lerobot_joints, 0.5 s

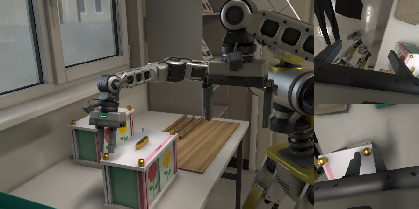R joints 98 10 -102 43 -72 74 -21, 633 -79 221, 16 20 -97, 78 -62 0, 29. L joints 134 59 -102 99 -63 112 -92, 380 301 413, 0 0 -100, 71 -71 0, 110. Torso joints 397. Base. Camera 686 859 626, -23 -93 -28, -97 25 -4
{"right_j1.pos": 97.7, "right_j2.pos": 10.4, "right_j3.pos": -102.1, "right_j4.pos": 43.2, "right_j5.pos": -71.8, "right_j6.pos": 74.1, "right_j7.pos": -20.6, "right_grip.pos": 26, "left_j1.pos": 133.7, "left_j2.pos": 59.0, "left_j3.pos": -101.5, "left_j4.pos": 99.1, "left_j5.pos": -63.0, "left_j6.pos": 112.2, "left_j7.pos": -91.8, "left_grip.pos": 100, "t1.pos": 397.3, "forward.pos": 0.0, "left.pos": 0.0, "turn_left.pos": 0.0}

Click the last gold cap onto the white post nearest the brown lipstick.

{"right_j1.pos": 99.0, "right_j2.pos": 10.1, "right_j3.pos": -101.7, "right_j4.pos": 42.6, "right_j5.pos": -71.3, "right_j6.pos": 75.6, "right_j7.pos": -20.8, "right_grip.pos": 26, "left_j1.pos": 133.7, "left_j2.pos": 59.1, "left_j3.pos": -101.5, "left_j4.pos": 99.2, "left_j5.pos": -63.0, "left_j6.pos": 112.1, "left_j7.pos": -91.7, "left_grip.pos": 100, "t1.pos": 397.8, "forward.pos": -0.1, "left.pos": 0.0, "turn_left.pos": 0.0}
